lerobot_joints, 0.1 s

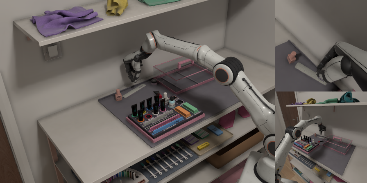R joints 14 44 47 -15 61 -18, 862 -169 89, 1 0 -100, 98 -21 1, 0, tips 21 56 176, 24 74 178, 9 63 97, -14 59 86, -31 57 78. Torso joints 297. Base. Camera 47 1097 931, 45 -72 -52, -86 -51 -5
{"j1.pos": 13.7, "j2.pos": 43.6, "j3.pos": 47.0, "j4.pos": -15.0, "j5.pos": 60.7, "j6.pos": -18.4, "grip.pos": 0, "thumb_x.pos": 20.8, "thumb_y.pos": 56.4, "thumb_z.pos": 175.9, "index_x.pos": 23.7, "index_y.pos": 74.3, "index_z.pos": 178.1, "middle_x.pos": 9.3, "middle_y.pos": 62.6, "middle_z.pos": 96.6, "ring_x.pos": -14.0, "ring_y.pos": 58.8, "ring_z.pos": 85.7, "little_x.pos": -30.6, "little_y.pos": 57.2, "little_z.pos": 77.6, "t1.pos": 296.5, "forward.pos": 0.0, "left.pos": 0.0, "turn_left.pos": 0.0}

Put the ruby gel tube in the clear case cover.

{"j1.pos": 13.7, "j2.pos": 42.8, "j3.pos": 52.8, "j4.pos": -13.1, "j5.pos": 54.8, "j6.pos": -16.7, "grip.pos": 0, "thumb_x.pos": 21.6, "thumb_y.pos": 59.6, "thumb_z.pos": 175.1, "index_x.pos": 24.0, "index_y.pos": 71.7, "index_z.pos": 177.3, "middle_x.pos": 9.3, "middle_y.pos": 62.5, "middle_z.pos": 96.7, "ring_x.pos": -14.2, "ring_y.pos": 58.7, "ring_z.pos": 85.4, "little_x.pos": -30.3, "little_y.pos": 57.3, "little_z.pos": 77.5, "t1.pos": 296.5, "forward.pos": 0.1, "left.pos": 0.1, "turn_left.pos": 0.0}
